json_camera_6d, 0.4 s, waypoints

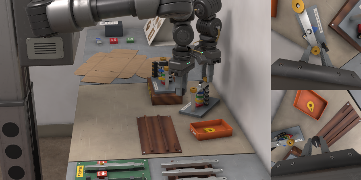R 162 2 1595, 1 93 37, -53 32 -78, 26. L 281 -49 1780, 2 93 37, -44 -33 84, 33. Base. Camera 730, -2 -93 -37
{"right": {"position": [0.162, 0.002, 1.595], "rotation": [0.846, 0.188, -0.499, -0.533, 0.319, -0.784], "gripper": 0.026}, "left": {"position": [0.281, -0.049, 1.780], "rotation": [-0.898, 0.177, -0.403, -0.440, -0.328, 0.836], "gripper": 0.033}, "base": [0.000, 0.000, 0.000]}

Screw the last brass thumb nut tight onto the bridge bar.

{"right": {"position": [0.163, 0.002, 1.594], "rotation": [0.851, 0.180, -0.493, -0.525, 0.327, -0.786], "gripper": 0.000}, "left": {"position": [0.281, -0.049, 1.780], "rotation": [-0.900, 0.175, -0.400, -0.436, -0.328, 0.838], "gripper": 0.020}, "base": [0.000, 0.000, 0.000]}
